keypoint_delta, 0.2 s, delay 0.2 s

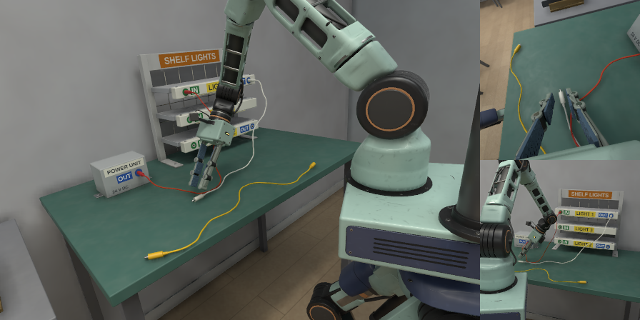R -150 336 768, -38 82 -42, -74 0 67, 30. Base. Camera 1193, -3 34 94, 100 9 0

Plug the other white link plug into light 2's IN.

R501519499492501506505501496
